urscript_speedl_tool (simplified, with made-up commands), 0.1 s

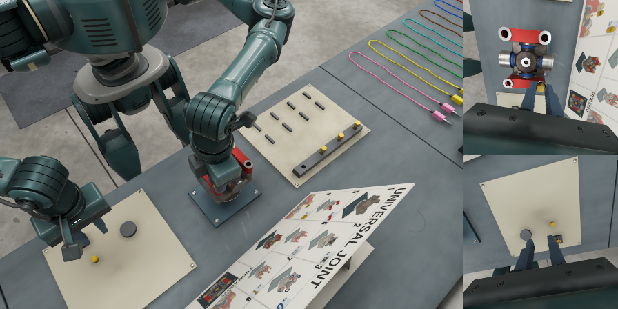R -270 599 209, 0 100 -1, -78 0 -63, 27. L -26 561 304, 1 100 1, 50 0 -86, 19. Base. Camera 716, 1 83 55, 100 -1 0

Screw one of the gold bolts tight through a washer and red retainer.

right: speedl(in_tool([0.000, 0.000, 0.000, 0.00, 0.00, 0.00]), a=5)
right: rq_move(192)
left: speedl(in_tool([0.000, 0.000, 0.000, 0.00, 0.00, 0.00]), a=5)
left: rq_move(229)
set_base([0.000, 0.000, 0.00])
